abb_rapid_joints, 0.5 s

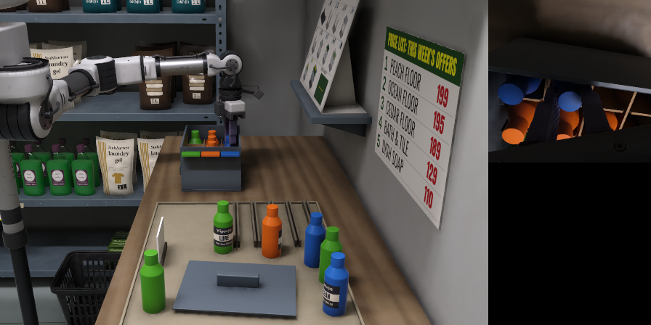R joints -83 93 88 75 -92 -92 -15, 670 436 116, 0 0 -100, 38 -93 0, 23. Torso joints 646. Base. Camera 668 -1063 587, 3 94 -34, 100 -3 1
MoveAbsJ [-83.0,92.5,88.2,75.1,-92.0,-92.4,-14.5], vmax, fine, tool0;
g_MoveTo 22.9;
Set_torso [645.7];
Set_base [0.0,0.0,0.0];

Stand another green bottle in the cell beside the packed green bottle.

MoveAbsJ [-82.9,93.2,87.4,74.9,-92.4,-93.4,-14.5], vmax, fine, tool0;
g_MoveTo 33.9;
